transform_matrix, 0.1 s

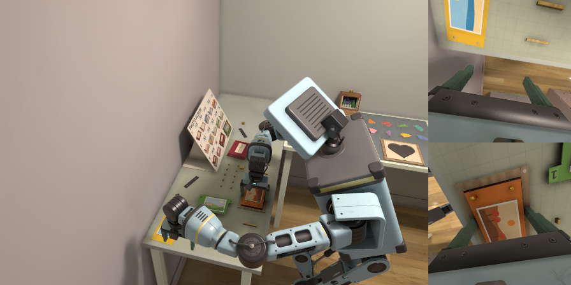R 368 -135 20, -1 -1 -100, 99 -14 -1, 107. L 660 224 92, 1 -1 -100, -98 20 -1, 108. Base. Camera 418 1006 1222, 10 -78 -61, -99 -13 0
right matrix: 0.139 0.990 -0.011 0.368 0.990 -0.139 -0.012 -0.135 -0.014 -0.009 -1.000 0.020; gripper: 0.107
left matrix: -0.205 -0.979 0.009 0.660 -0.979 0.205 -0.008 0.224 0.006 -0.010 -1.000 0.092; gripper: 0.108
base: 0.000 0.000 0.000

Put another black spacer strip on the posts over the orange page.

right matrix: 0.138 0.990 -0.011 0.368 0.990 -0.139 -0.012 -0.135 -0.014 -0.009 -1.000 0.024
